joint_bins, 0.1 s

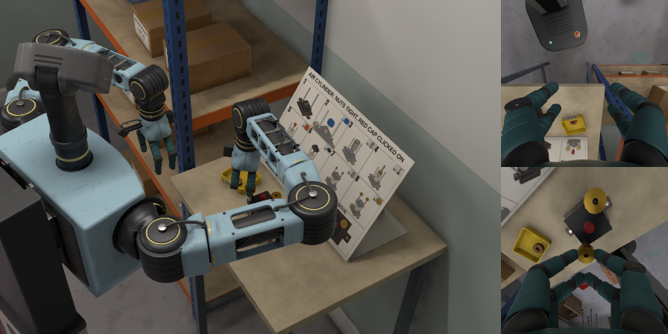R joints 92 34 -90 106 96 -88 -148, 424 -69 139, -5 7 -100, -77 -64 0, 18, tips 19 -15 130, 19 19 131, -19 6 127, -19 -6 127. L joints 89 51 -82 134 95 -96 -22, 329 135 159, 0 0 -100, 26 96 0, 72, tips 19 44 131, 19 -44 131, -19 -44 131, -19 44 131. Torso joints 658. Base. Camera -340 -859 1255, 51 51 -69, 71 -70 1

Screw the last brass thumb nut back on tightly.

127 128 128 128 127 129 128 7 128 128 128 128 128 128 128 128 128 128 128 128 128 128 128 128 128 128 128 164 128 128 128 128 128 128 128 128 128 128 128 128 128 128 128 128
